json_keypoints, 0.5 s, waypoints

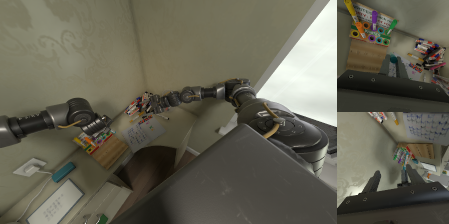R 595 -177 230, 50 76 -41, -76 16 -63, 70. L 607 63 202, 53 -2 -85, 36 -90 24, 17. Base. Camera 115 -43 758, 54 -36 -76, -56 -83 0
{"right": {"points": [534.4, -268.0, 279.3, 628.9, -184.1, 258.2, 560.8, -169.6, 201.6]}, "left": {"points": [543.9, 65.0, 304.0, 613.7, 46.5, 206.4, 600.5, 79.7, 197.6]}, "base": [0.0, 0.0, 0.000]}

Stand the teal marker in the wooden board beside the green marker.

{"right": {"points": [534.5, -268.2, 279.3, 628.9, -184.1, 258.3, 560.7, -169.6, 201.7]}, "left": {"points": [552.7, 73.8, 275.6, 626.0, 94.4, 182.3, 618.1, 112.7, 182.3]}}
